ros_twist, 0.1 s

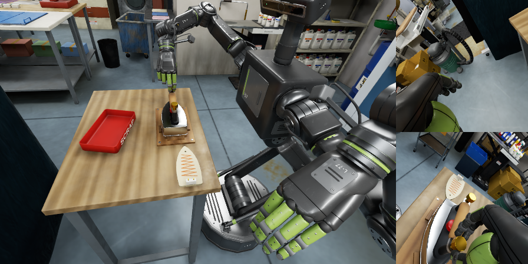R 395 -152 1012, 0 0 -100, 8 100 0, 22, tips 15 28 125, 24 65 125, 7 66 125, -10 40 66, -22 39 60. L 270 479 1099, 1 0 -100, -97 -26 -1, 96, tips 15 12 123, 21 -106 124, 4 -106 125, -13 -107 122, -28 -104 102. Base. Camera 462 596 1406, -20 -73 -65, -98 20 6

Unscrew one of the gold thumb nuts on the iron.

right_twist: {linear: {x: 0.000, y: 0.000, z: 0.000}, angular: {x: 0.00, y: 0.00, z: 0.00}}
right_gripper: {position: 0.006}
right_thumb: {thumb_x: 0.000, thumb_y: 0.067, thumb_z: -0.009}
right_index: {index_x: 0.001, index_y: -0.037, index_z: -0.008}
right_middle: {middle_x: 0.000, middle_y: -0.027, middle_z: -0.008}
right_ring: {ring_x: 0.000, ring_y: 0.000, ring_z: 0.000}
right_little: {little_x: 0.000, little_y: 0.000, little_z: 0.000}
left_twist: {linear: {x: 0.000, y: 0.000, z: 0.000}, angular: {x: 0.00, y: 0.00, z: 0.00}}
left_gripper: {position: 0.096}
left_thumb: {thumb_x: 0.000, thumb_y: 0.000, thumb_z: 0.000}
left_index: {index_x: 0.000, index_y: 0.000, index_z: 0.000}
left_middle: {middle_x: 0.000, middle_y: 0.000, middle_z: 0.000}
left_ring: {ring_x: 0.000, ring_y: 0.000, ring_z: 0.000}
left_little: {little_x: 0.000, little_y: 0.000, little_z: 0.000}
cmd_vel: {linear: {x: 0.000, y: 0.000}, angular: {z: 0.00}}
